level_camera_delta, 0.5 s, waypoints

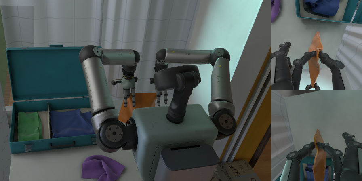R 267 1017 1378, 10 98 19, 27 16 -95, 0, tips 0 -11 143, 23 77 145, 0 5 143, -23 89 140. L 77 1011 1325, 4 98 18, -27 -16 95, 0, tips 0 10 146, 23 -78 145, 0 -7 147, -23 -87 142. Base. Camera 1320, 8 59 80, 99 -13 0

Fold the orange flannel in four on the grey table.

R516508472494501498500t500521488i500501500m500472481r500500500 L507508470495500499500t500470482i500500500m500542469r500497498 B500500500
